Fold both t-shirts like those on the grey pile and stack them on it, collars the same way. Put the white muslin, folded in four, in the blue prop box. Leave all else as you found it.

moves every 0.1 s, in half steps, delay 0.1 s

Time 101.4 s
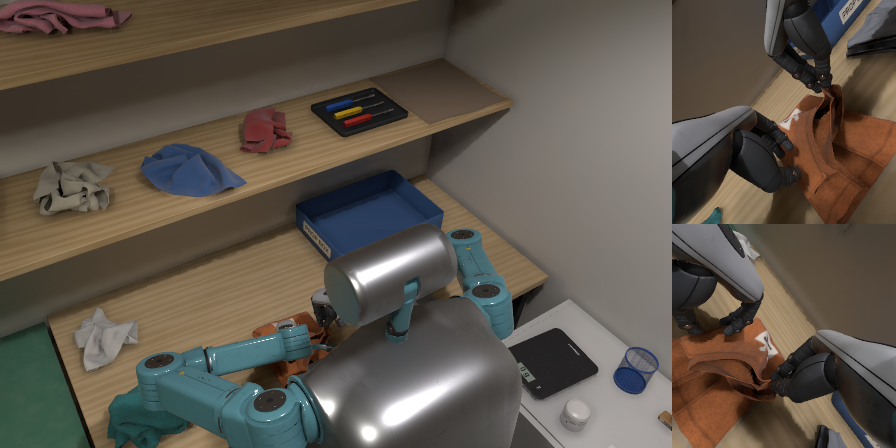C540 R504800507500600500424500565000t515542624i522552626m504541622e588751526 L482806486497600507531508405025t514473624i522433626m504434625e425754428

L513536480508490503500t500499500
L511536483508490503500i500501500e517528499
L506536490504492500500e513522499
L502534497503494499500e509518496
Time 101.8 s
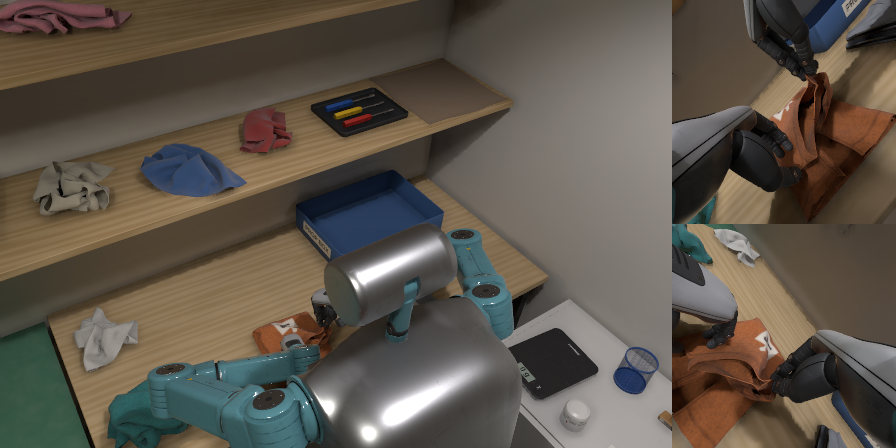C540 R504800507500600500424500565000t515542624i522552626m504541622e588751526 L485813482494599513537514408025t515473624i521433626m504433625e428761428

L498532499
R500498500 L500526500
L501516498
hold
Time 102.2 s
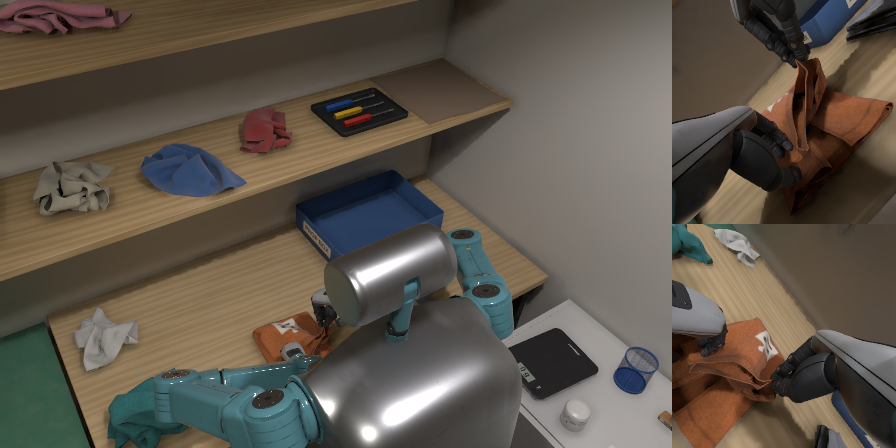C540 R504800507500600500424500565000t515542624i522552626m504541622e588751526 L485819482494599514540515410024t515473624i521434626m504433625e430765427

Lt501500501m500501500
Li499500499
hold
Lm501501500
Rt505532483
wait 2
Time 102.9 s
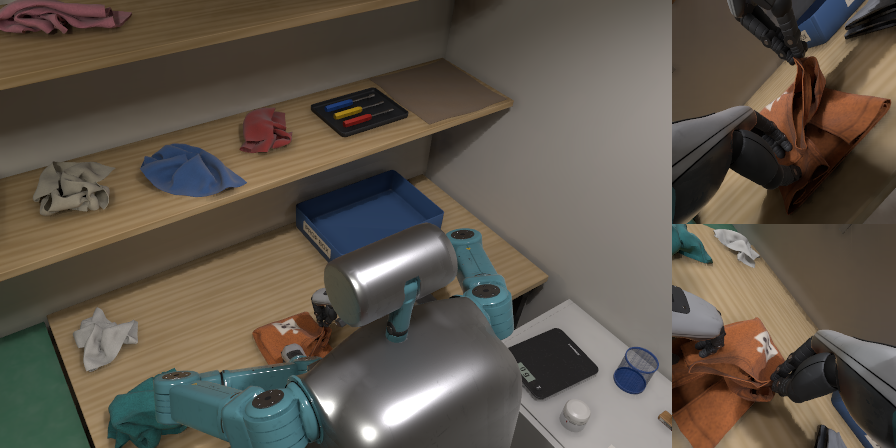C540 R504800507500600500424500565000t515543623i522552626m504542622e588751526 L485820482494599514540515409023t515472625i521434625m505435625e430765427

Rt505528484 Li501500500
L500502500m500499500
Lt501501500
Rt501499501i499498499m500506502 Lm499499500
hold
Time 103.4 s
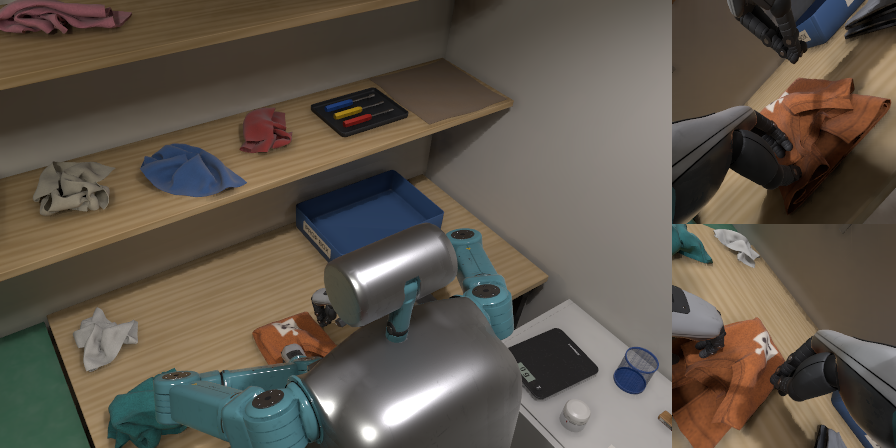C540 R504800507500600500424500565000t514547622i522549625m504543623e588751526 L485820482494599514540515409023t515472625i521434625m505434625e430765427

Rt502504498i498494497m500504501
Rt502513494i498486494m500500499 Li499500501
Rt502514493i498485493m500499499
Rt502511494i499487494m499500500
Rt500502498i499494498m499503502 Li500501500
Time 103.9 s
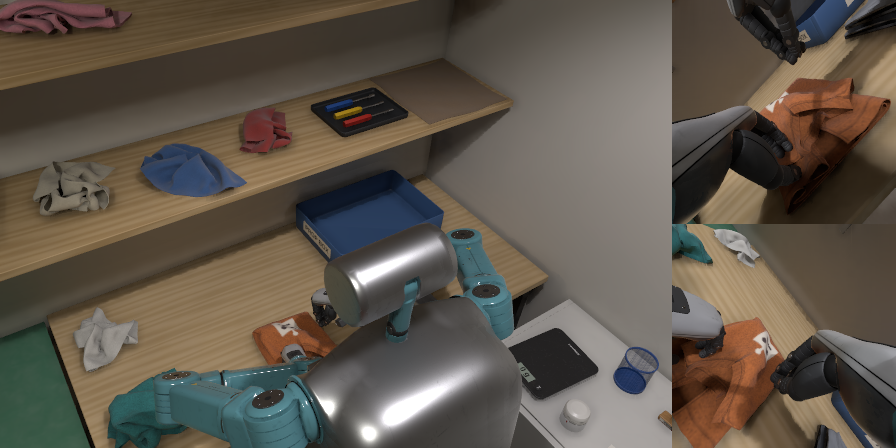C540 R504800507500600500424500565000t515548622i522551626m504545622e588751526 L485820482494599514540515409023t515472624i521434626m504434625e430765427

R501502498t500498499i499497499m499504502 Lt500502500
R505504492502498501500t499490501i499504501m499511503
R511508483502498504500t499479502i500515501m498520504 Lm500501500
R515510481504498505500t499474502i501517501m499524504
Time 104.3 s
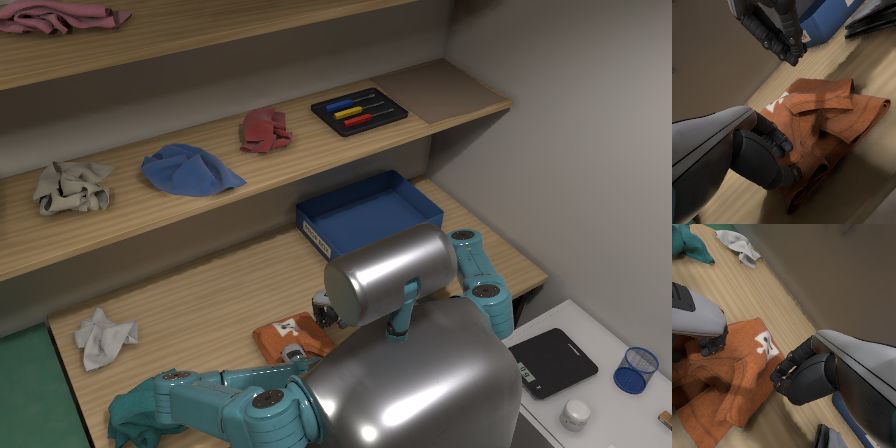C540 R504800506499600501424499564000t515543621i523553626m503551624e588751525 L485820482494599514540515409023t515472624i521434626m504434625e430765427

R515514481504496505500t500482501i500517500m500515501
R513516480504496505500i499509500m501508500 Li501500499m501500500
R513518480504496505500t500498500i498504499m501503499
R512520484506496506500t500500501e513510494
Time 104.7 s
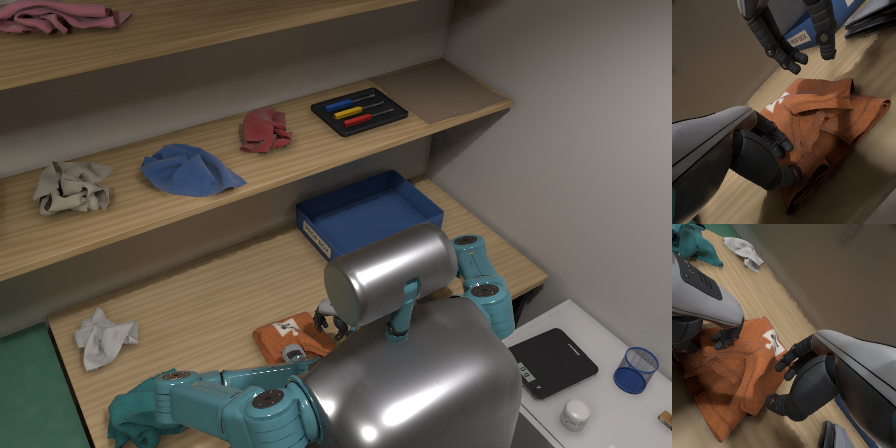C540 R507803502495600504422494563035t514521623i523572627m503571626e591754524 L485820482494599514540515409023t515473624i521435625m504434625e430765427

R512522484506496506500i499499500 Li500499500
R510524485504498505500t501501501i500499500
R507526485502500504500i500499500
R508530488502500504500t501501500i499499499m501499500 Lm499499500
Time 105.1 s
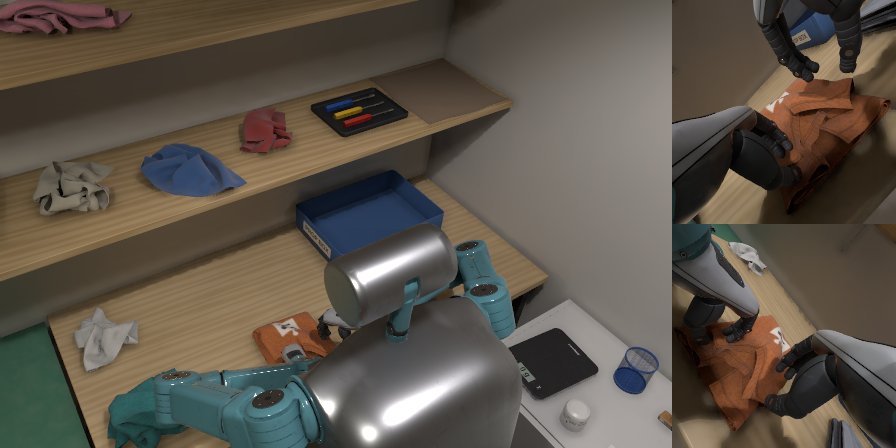C540 R510808499491599507421489561034t514522624i522571626m503571625e594757522 L485820482494599514540515409023t515473624i521434625m505434625e430765427

R505532492504500505500
R504530498
R501528498
R499528502
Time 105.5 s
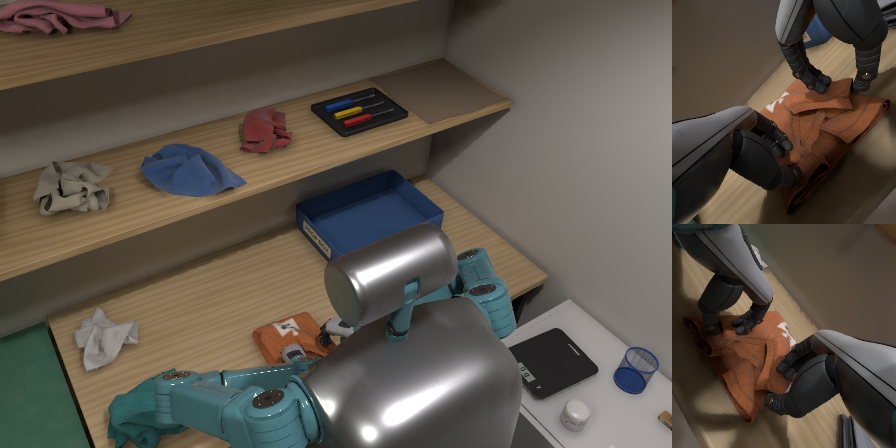C540 R510815497489599509422486561033t515523624i521570625m504570625e596762520 L485820482494599514540515409024t515473624i521434625m504434625e430765427

R498524503
R496520507 Lt500501500i499500501
R496514507
R498508503
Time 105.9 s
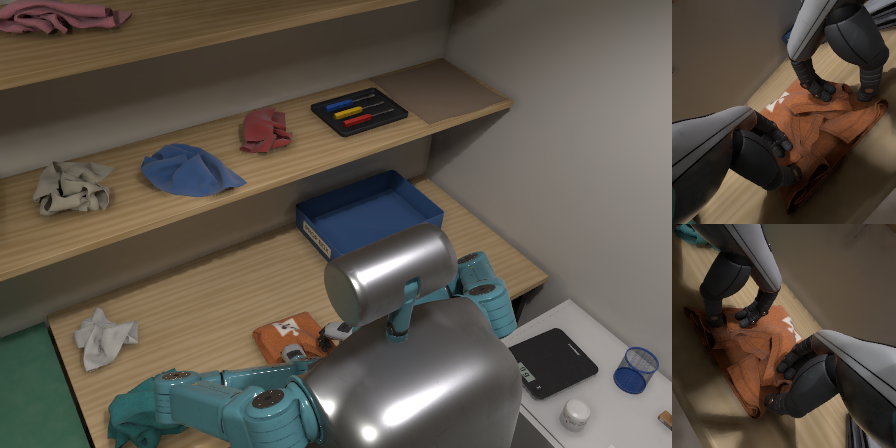C540 R510819498489599509422486561033t515523624i521570625m504570625e596764519 L485820482494599514540515409024t515472624i521434626m504434625e430765427

Li500501500
Rm500501500
Lt501501501
Rt500503500i500496500m500496500 Lt500497500i500506499m500504500
R503500499t500504500 L501502498t500496500i500507499m500505500
R504500498i500496500m500496500 L500502496t500495500m500505500
